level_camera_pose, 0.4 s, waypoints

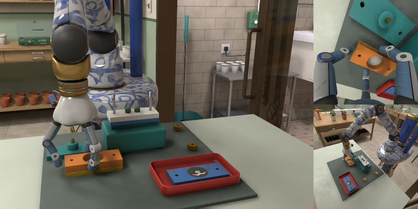R -169 329 636, 1 100 0, 96 -1 29, 72, tips 0 -44 147, 38 22 147, -38 22 146. Base. Camera 365, 0 30 95, 100 -1 0
R458582409501600500596499529072t500500500i500500500m500500500 B500500500

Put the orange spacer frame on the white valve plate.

R458583409501600500596499529057t500509500i493495500m507495501
